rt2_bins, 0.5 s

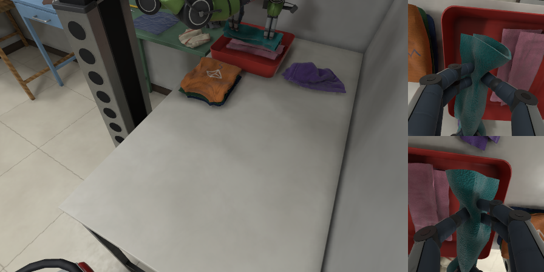R 473 297 166, 0 -1 -100, 2 -100 1, 8, tips 0 -15 145, 12 9 147, -12 10 146. L 324 329 166, 0 -1 -100, 19 98 -1, 9, tips 0 15 144, 12 -11 146, -12 -12 146. Base. Camera 509 -736 659, -20 62 -76, 95 30 0

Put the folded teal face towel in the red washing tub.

0 124 135 127 129 129 129 255 128 128 128 128 128 128 128 128 128 124 134 126 128 128 129 255 128 128 128 128 128 128 128 128 128 128 128 128
